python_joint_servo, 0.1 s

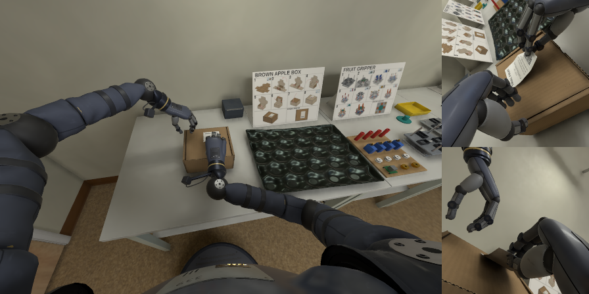R joints 27 18 -68 109 -59 -74 80, 548 -17 150, 85 -4 -53, 53 -2 85, 0, tips 15 41 124, 22 51 125, 4 52 125, -12 47 120, -28 49 110. L joints 90 27 -101 63 128 -60 -63, 621 91 150, 0 0 -100, -4 100 0, 29, tips 15 -25 125, 21 -69 125, 4 -68 125, -13 -69 121, -27 -72 109. Torso joints 661. Camera 127 -9 608, 64 -7 -77, -12 -99 0
right.servo_j([0.474, 0.320, -1.182, 1.906, -1.032, -1.291, 1.390])
right.gripper.move(0.000)
right.move_thumb(0.015, 0.041, 0.124)
right.move_index(0.022, 0.051, 0.125)
right.move_middle(0.004, 0.052, 0.125)
right.move_ring(-0.012, 0.047, 0.120)
right.move_little(-0.028, 0.049, 0.110)
left.servo_j([1.566, 0.475, -1.757, 1.106, 2.230, -1.047, -1.107])
left.gripper.move(0.029)
left.move_thumb(0.015, -0.025, 0.125)
left.move_index(0.021, -0.069, 0.125)
left.move_middle(0.004, -0.068, 0.125)
left.move_ring(-0.013, -0.069, 0.121)
left.move_little(-0.027, -0.072, 0.109)
torso.move(0.661)

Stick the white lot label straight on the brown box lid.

right.servo_j([0.470, 0.325, -1.206, 1.890, -1.050, -1.300, 1.421])
right.move_thumb(0.016, 0.057, 0.117)
right.move_index(0.020, 0.040, 0.121)
right.move_middle(0.004, 0.046, 0.122)
right.move_ring(-0.012, 0.048, 0.121)
left.move_thumb(0.015, -0.024, 0.125)
